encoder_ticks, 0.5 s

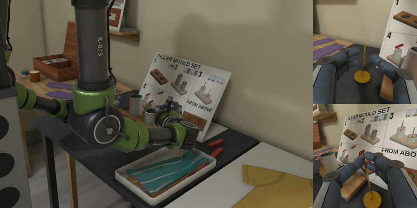R joints 4 -7 80 93 -82 -17, 520 -47 943, 79 61 0, 61 -79 0, 1, tips 0 -10 146, 12 7 147, -12 9 147. L joints 9 -20 80 135 -40 -52, 493 271 888, 92 38 0, 38 -92 0, 20, tips 0 19 145, 12 -18 147, -12 -18 147. Torso joints 714. Base. Camera -279 -756 1394, 66 65 -39, 71 -70 5
2088,1967,2958,3102,1119,1849,1,0,-10,146,12,7,147,-12,9,147,2155,1815,2962,3582,1597,1453,20,0,19,145,12,-18,147,-12,-18,147,714,0,0,2048

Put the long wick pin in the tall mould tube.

1992,1978,3089,3086,1139,1996,0,0,-6,144,12,4,146,-12,7,146,2155,1815,2962,3582,1598,1454,20,0,20,145,12,-19,147,-12,-19,147,714,0,0,2048
